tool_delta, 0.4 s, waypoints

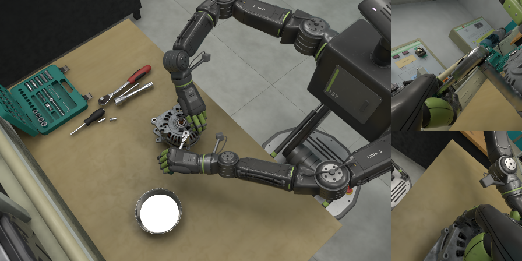R -13 1115 664, -7 100 6, 53 9 -84, 96, tips -5 -24 114, 22 88 128, 10 104 126, -9 117 114, -24 106 101. L -119 1110 477, -70 71 2, 70 70 -14, 0, tips 23 -67 106, 22 -46 62, 5 -40 64, -10 -37 60, -21 -36 58. Camera 1968, -1 88 47, 100 1 0

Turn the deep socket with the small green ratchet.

R501503505501503510463t516537512i500491500m496488501r495491504l498494503 L493503501501491492500t503483485i499504501m500500500r499497496l500499494
